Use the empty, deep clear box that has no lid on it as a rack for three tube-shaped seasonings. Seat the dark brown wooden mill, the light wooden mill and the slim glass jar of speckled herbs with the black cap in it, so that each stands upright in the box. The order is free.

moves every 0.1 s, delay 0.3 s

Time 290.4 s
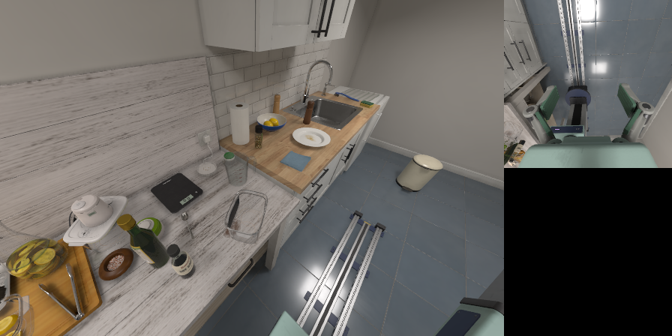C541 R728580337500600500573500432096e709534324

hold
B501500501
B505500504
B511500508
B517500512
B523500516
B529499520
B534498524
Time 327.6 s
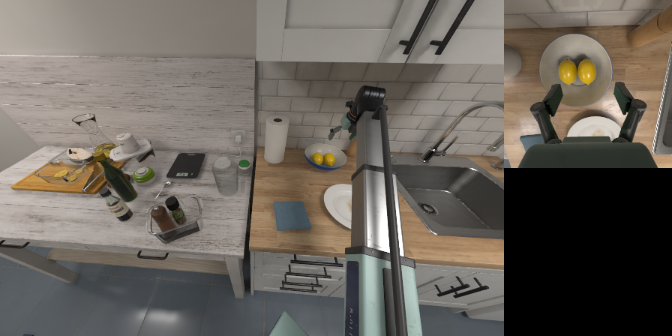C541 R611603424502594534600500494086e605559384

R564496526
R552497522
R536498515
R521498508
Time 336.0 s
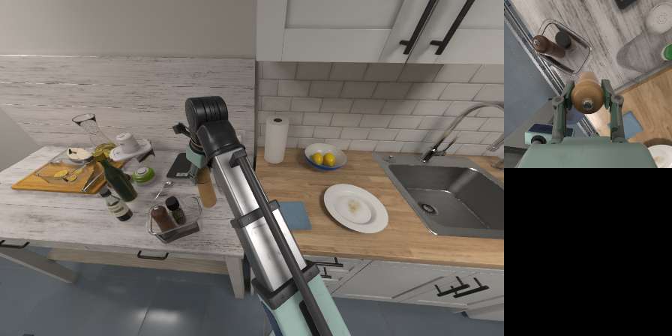C541 R460590346471594518554500584045e487550318

R483505495
R470506492
R459506489
R453508488
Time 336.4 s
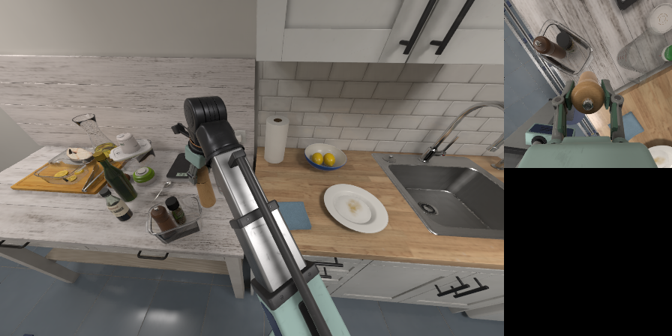C541 R459590346471594518554500584045e486550317

R452512489
R463522492
R476532494
R488540497
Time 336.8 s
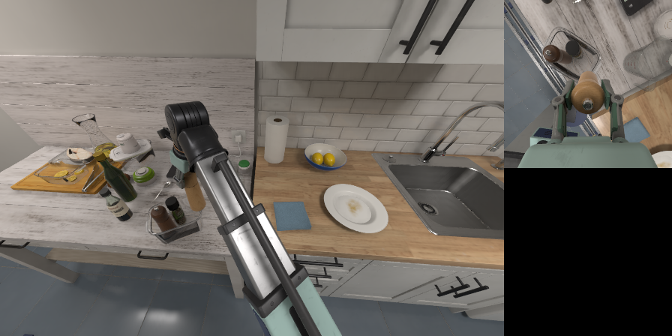C541 R447592343472594518554500584045e474552315

R495543498
R498545499
R500544499
R500541500
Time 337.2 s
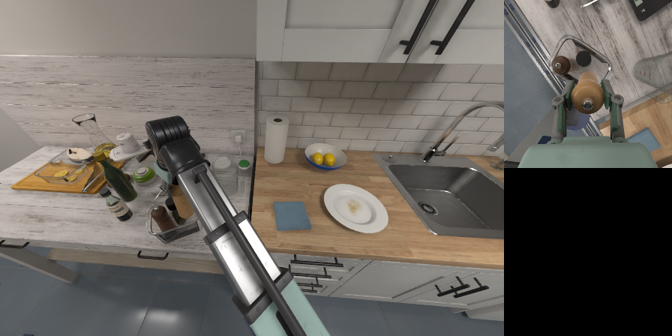C541 R439602341471594518554500584045e469562313

R501537500
R501530500
R501524500
R500519499
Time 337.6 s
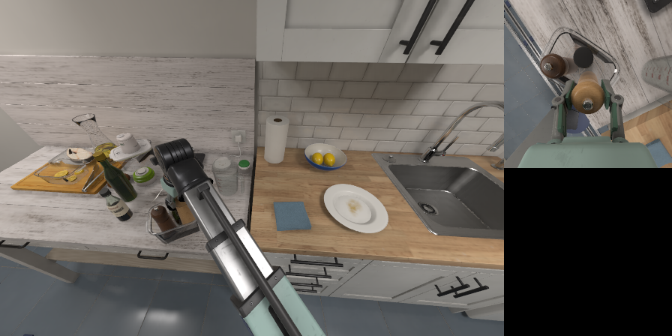C541 R438616341471594518554500584045e469573313

R500516500
R500511500
hold
hold
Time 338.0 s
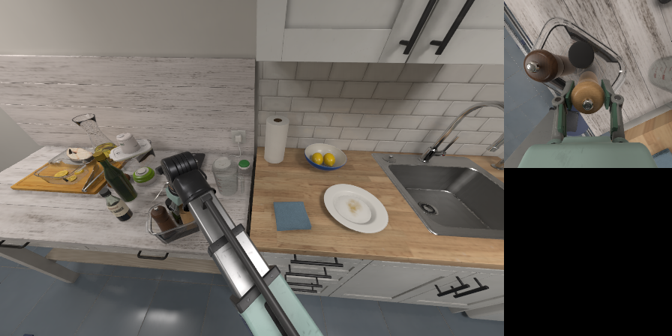C541 R439624341471594518554500584045e470580312

hold
R500502500500500500518
hold
hold
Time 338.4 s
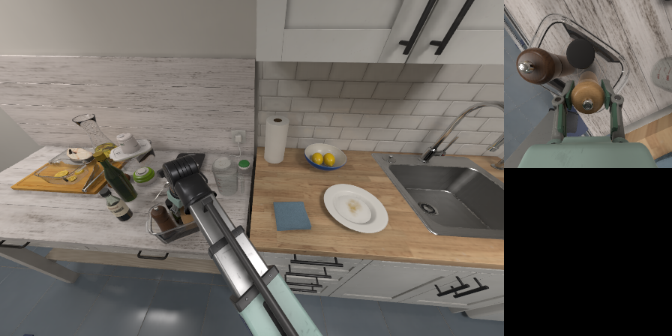C541 R439626341471594518554500584045e470581312

hold
hold
hold
R500496500
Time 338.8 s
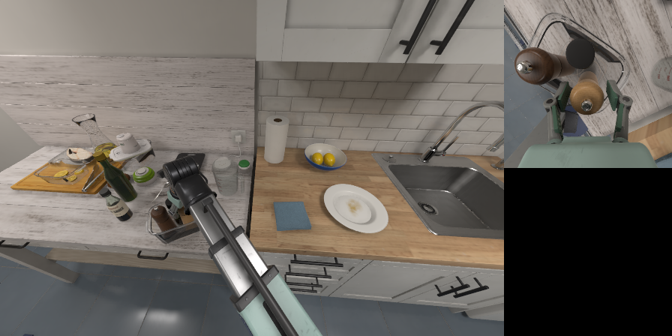C541 R439626341471594518554500584063e470581312

R500488500
R500477500
R500467500
R503456498500500500508
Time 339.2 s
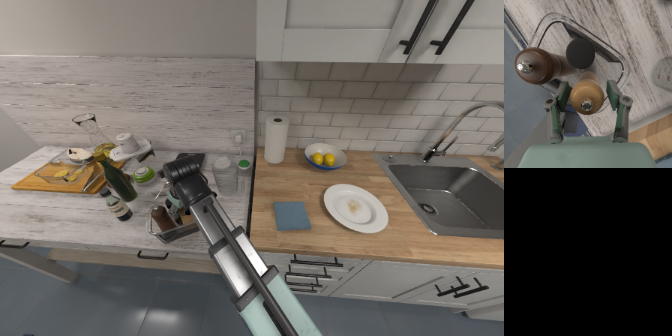C541 R439626341471594518554500584063e470580312

R508447495
R516443490500500500525
R524446484
R527456483500500500514
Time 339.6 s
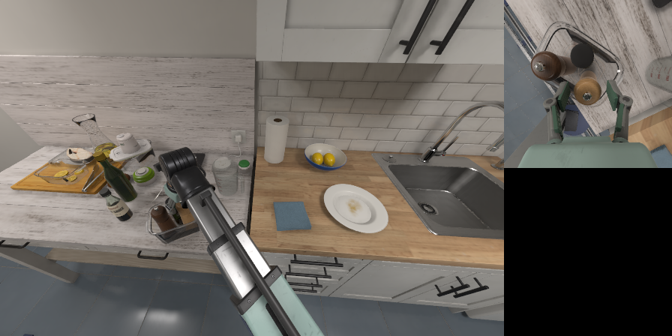C541 R439615341471594519554500584069e470570312

R524467484
R518479489
hold
hold
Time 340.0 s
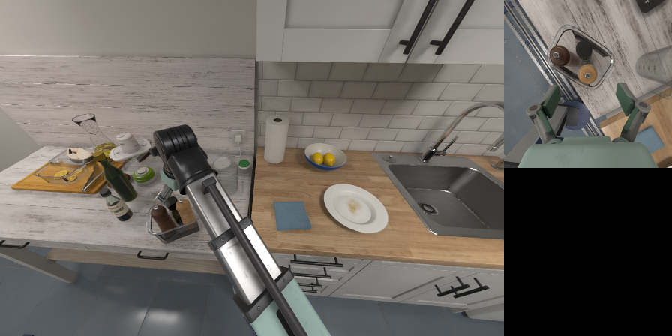C541 R446599336471594519554500584096e476557308

hold
hold
hold
hold
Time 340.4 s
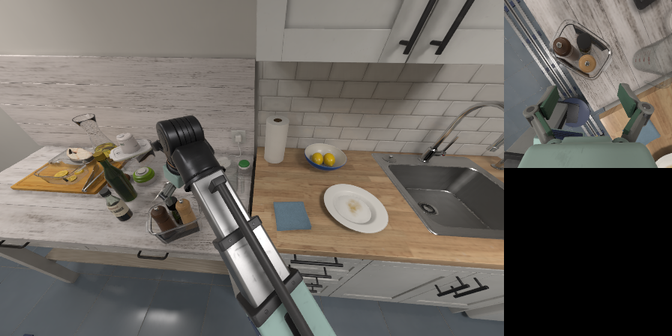C541 R449595334471594519554500584096e479555307

hold
hold
hold
hold
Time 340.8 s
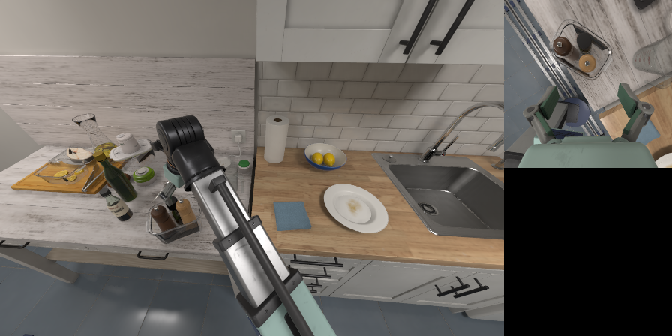C541 R449595334471594519554500584096e479555307

hold
hold
hold
hold
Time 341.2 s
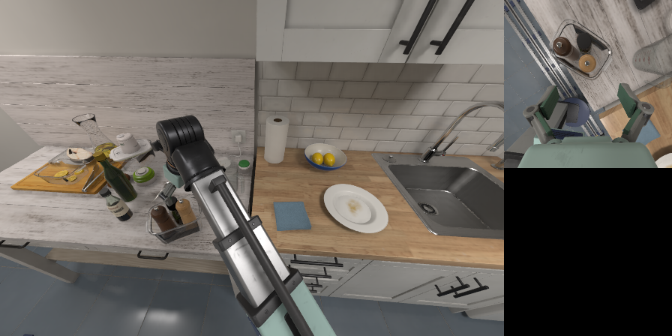C541 R449595334471594519554500584096e478555307

hold
hold
hold
hold
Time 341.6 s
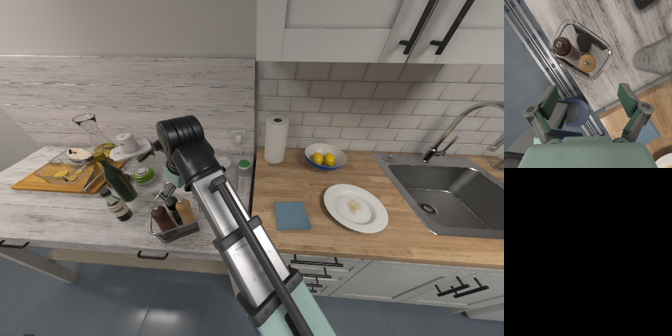C541 R449595334471594519554500584096e478555307

hold
hold
hold
hold
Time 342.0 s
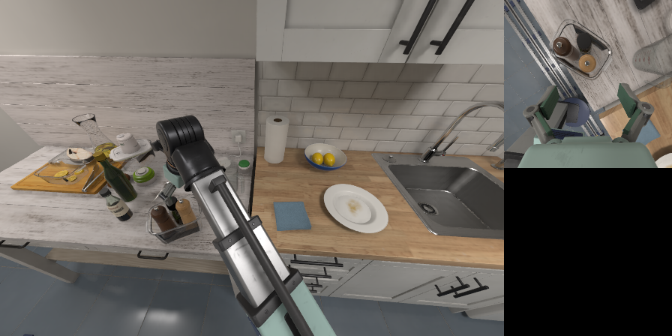C541 R449595334471594519554500584096e478555307

done
